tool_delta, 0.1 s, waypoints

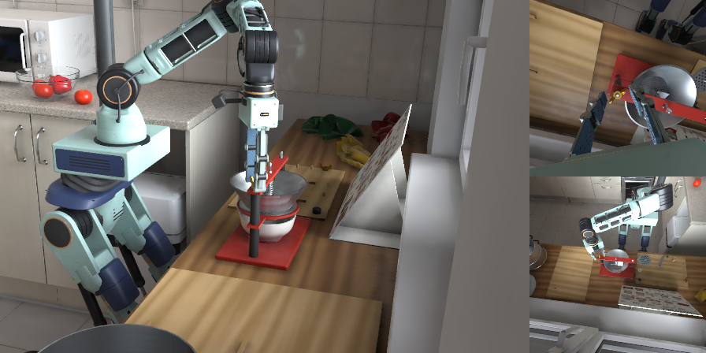R -4 459 1246, -1 100 -1, -29 1 96, 52. Base. Camera 663, 1 34 94, 100 -3 0

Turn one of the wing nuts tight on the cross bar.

R500500500500500420500 B500501500
